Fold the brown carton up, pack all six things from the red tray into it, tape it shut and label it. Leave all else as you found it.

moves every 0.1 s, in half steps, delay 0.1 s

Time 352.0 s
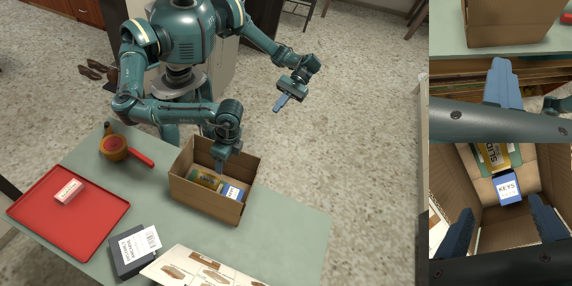C552 R515666362501600499549500587064e448630383 L566661419442553437426500568000e590668519

R373506540501530503500
R371506540501530503500
R372506538502530501500e372498531
R372510536504532501500e372492544
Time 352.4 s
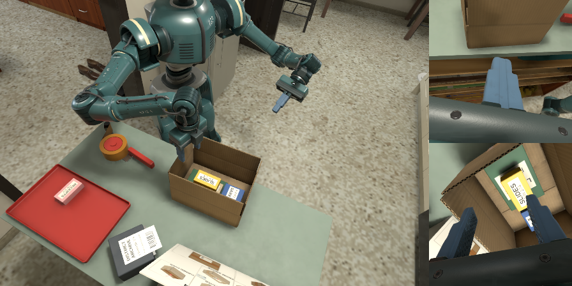C552 R487666371500600499567501574059e420632384 L566661419442553437426500568000e590668519

R372514525504536501500
R372520510502542501500
R371526495502548501500
R374530486502552501500
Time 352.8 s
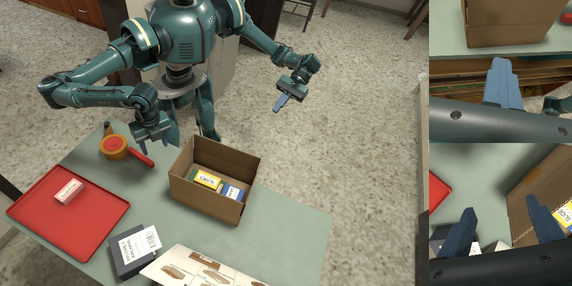C552 R459669375500600499586500551059e392630396 L566661419442553437426500567000e590668520

R374532479502554501500
R375534478502556501500
R375534476500556500500e447482577
R376532474500554500500
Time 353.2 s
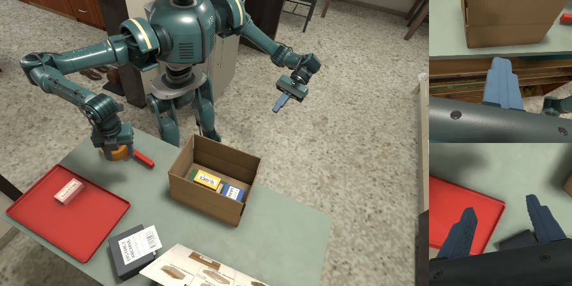C552 R430676370500600500599500511059e373625415 L566661419443553437426500567000e590668519

R378534474500552500500
R377540476500550500500
R383548478500544500500
R385556477500536500500e491498522
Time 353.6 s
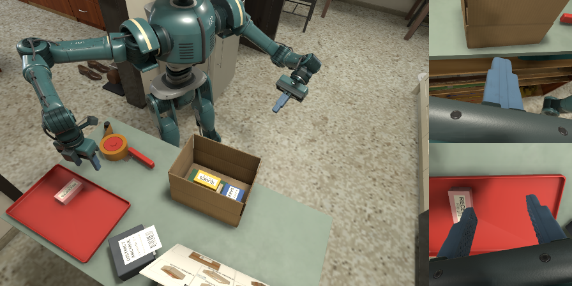C552 R403685365501600500596499472059e366621429 L566661419443553437426500567000e590668519

R390566476499528502500e495508509
R401566480499524502500
R439542488499514502500
hold
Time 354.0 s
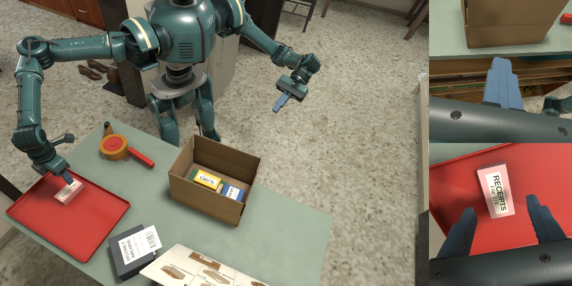C552 R380698361500600501588500452059e365622431 L566661419443553437426500567000e589667520

R503500499
hold
R501508498
R501542496
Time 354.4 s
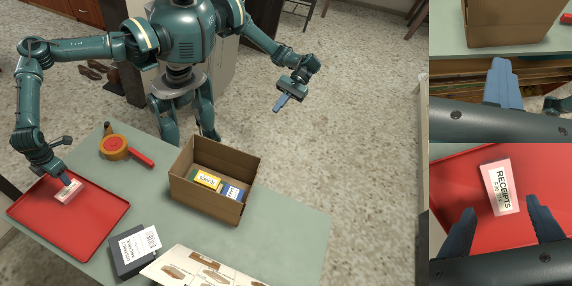C552 R379699360500600500588500452059e365622431 L566661419443553437426500567000e589667520

R503574492
R502572494
R499554496
R500542500
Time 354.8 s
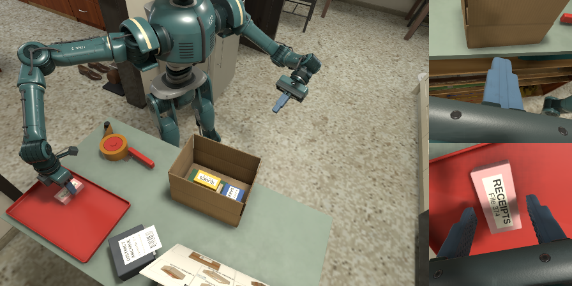C552 R379713359500600501588501452059e367624426 L566661419443553437426500567000e589667520

R502534501498500499460
R498520499500500500460
R500506500500500500460
R502500501500500500460
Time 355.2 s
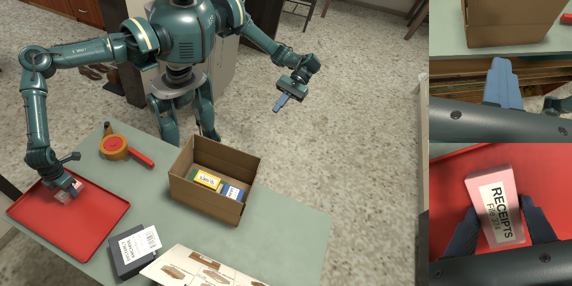C552 R379719359500600500588500452045e369625423 L566661419443553437426500567000e589667520

R500500500500500500490
R500500500500500500490
R500500500500500500490
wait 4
R500464500
R502426501500498500500
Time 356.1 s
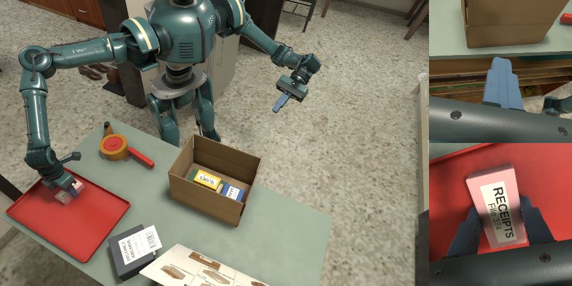C552 R379719359500600500588500452044e369625423 L566661419443553437426500567000e589667520

R517400506500490500500
R537394510500482500500e487490534
R566408516500470500500e491500522
R594424523500456500500
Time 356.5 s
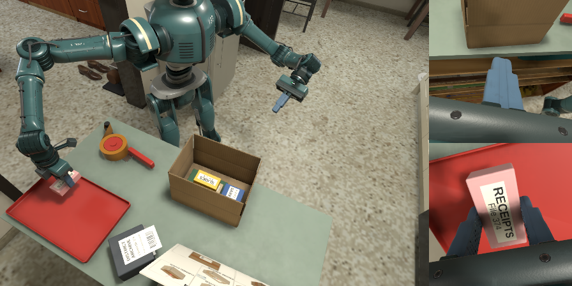C552 R383699360500600500591500459044e365622430 L566661419443553437426500567000e590668519

R608440525500450500500
R613452527502446501500
R616458526502446501500
R618458526500446500500
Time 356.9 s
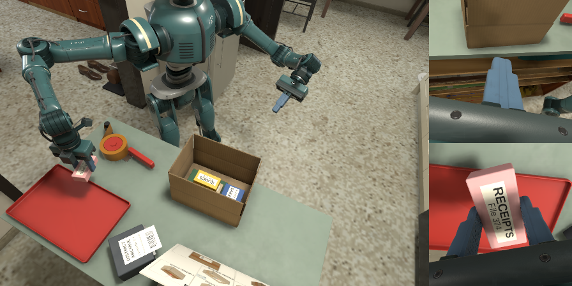C552 R406685365499600500600501494044e366622429 L566661419443553437426500567000e590667520

R618458526501446498500
R618458526501446498500
R614458525500446500500
R615458523500448500500
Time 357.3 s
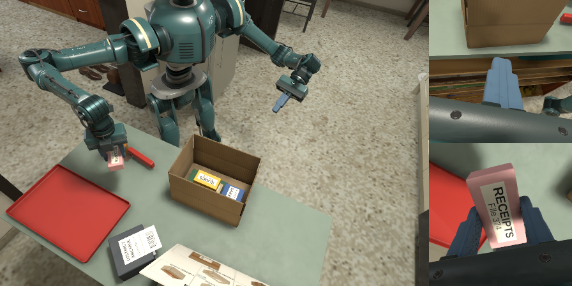C552 R432675371500600500594500535044e372625417 L566661419443553437426500567000e590667520

R618464518500452500500
R621468509500454500500
R623474498500460500500e605516419
R623482490500468500500e609504431
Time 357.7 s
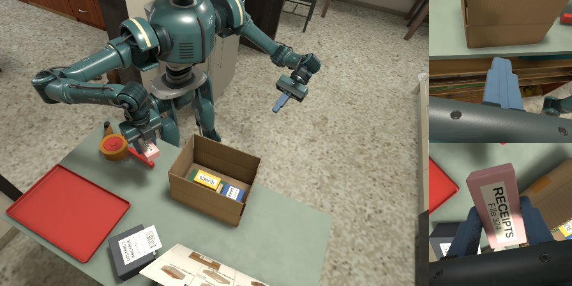C552 R459667375500600500574500568044e389630398 L566661419443553437426500567000e590667520

R623488479500474500500e616506443
R621494471501478498500e618504455
R623500467501480498500e616492467
R621498464498482499500e615482477
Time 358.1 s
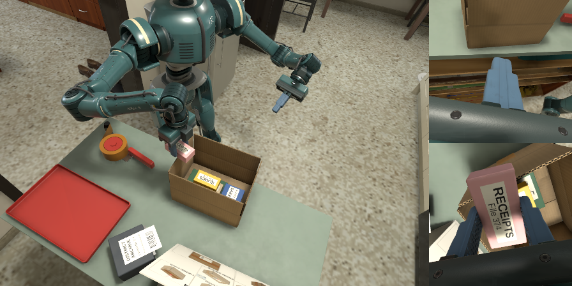C552 R486664371500600501557499582044e416631385 L566661419443553437426500567000e590668519

R622498462496484499500e620480489 Le501496503
R620500462499484497500e618484501
R620500462499482497500
R612500466499484497500
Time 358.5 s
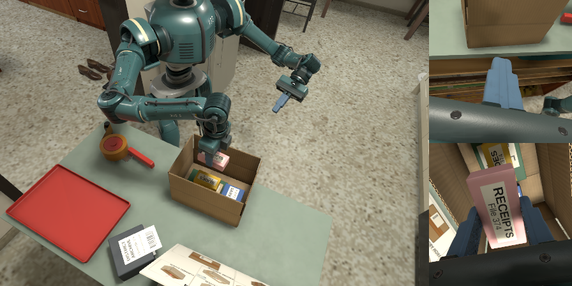C552 R513664363499600501545500589044e443627382 L566661419443553437426500567000e590667520

R568502478498492499500
R522502490496498499500
hold
hold
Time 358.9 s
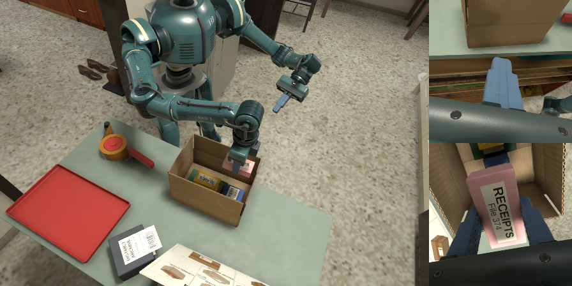C552 R529664359499600500538500592044e461625386 L566661419443553437426500567000e590667520

hold
hold
R501550498
R501600498
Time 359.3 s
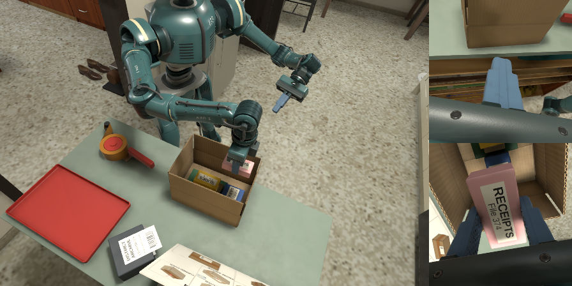C552 R529664358500600500538500592044e460625386 L566661419443553437426500567000e590667520

R499618497
R501614498e491550501
R500600500e497542503
R500584500e501534504
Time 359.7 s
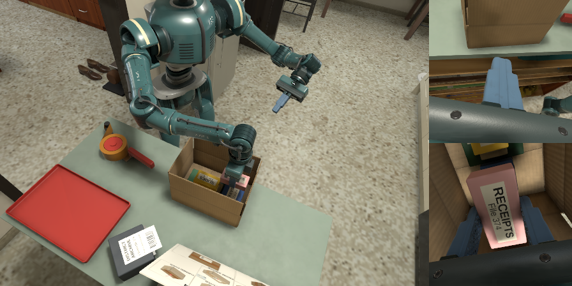C552 R529688358500600500538500592044e459636386 L566661419443553437426500567000e590667520

R500564500
R500546500500500500510
R502524501
R502506501
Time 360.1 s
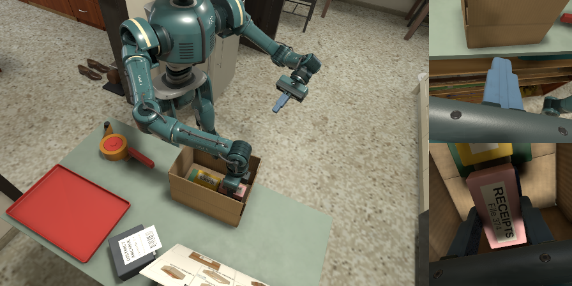C552 R528703358500600500538500592047e459643387 L566661419443553437426500567000e590667520

hold
hold
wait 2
R500470500
R500436500
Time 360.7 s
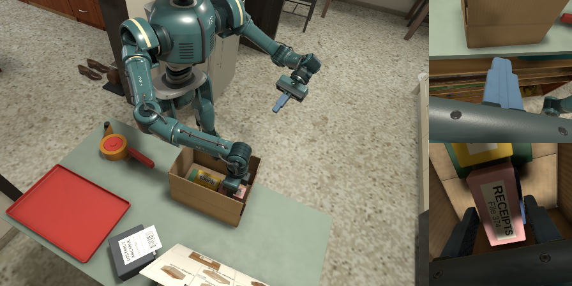C552 R529704358500600500538500592054e459643387 L566661419443553437426500567000e590667520

R499408502
R497396503
R494388504503502499500e496448494
R487390508505506497500e489446494 Le501500498
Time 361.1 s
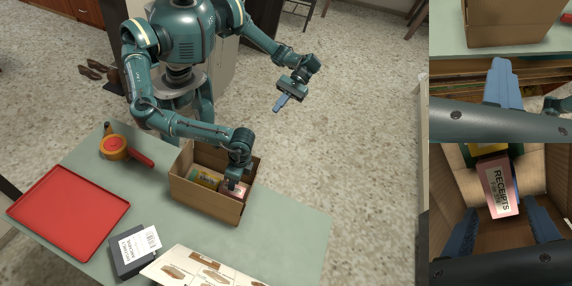C552 R529686358500600500538500592054e458636386 L566661419443553437426500567000e590667520

R470398520510512495500
R453406533518520489500
R438420543526530485500
R435434544529536482500
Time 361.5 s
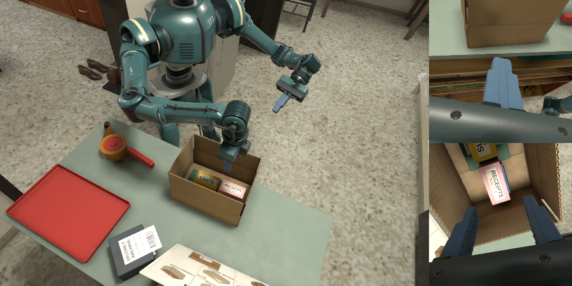C552 R523663363506600507547491588054e451627384 L566661419442553437426500567000e590667520

R465460510526530485500
R500484475520520490500
R513498475512512496500
hold
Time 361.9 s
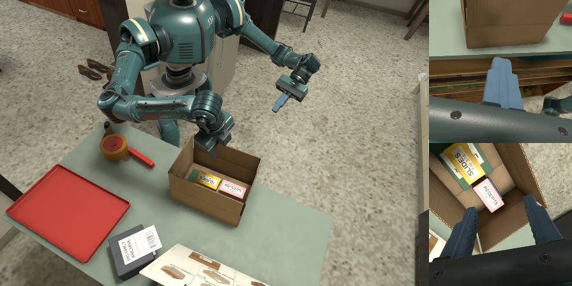C552 R515653365520596522563470572054e440627382 L565661419443553437426500567000e590667520

hold
R498500499
hold
B501501498
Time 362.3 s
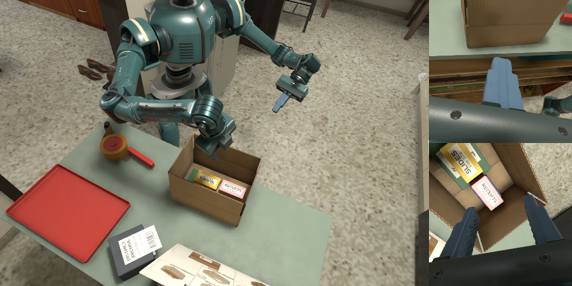C552 R515653364521595523564469570054e441627382 L566661419443553437426500567000e590667520

B502504495
B503507492
B504509488
R502500501 B506511485
